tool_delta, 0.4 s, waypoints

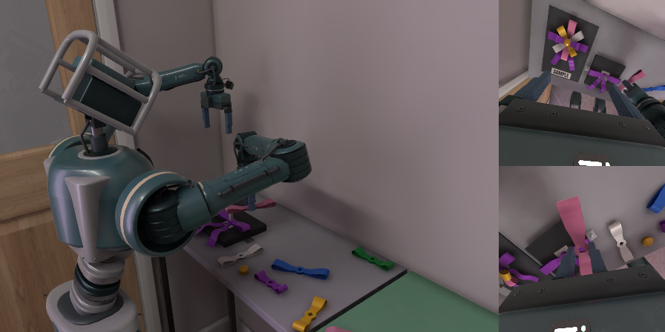R -21 574 1180, 0 100 0, 25 0 -97, 26. L -126 373 1389, 0 100 1, 68 0 -73, 110. Base. Camera 689, -1 35 94, 100 4 0

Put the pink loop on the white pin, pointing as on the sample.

R449437506501500462495 L500500500
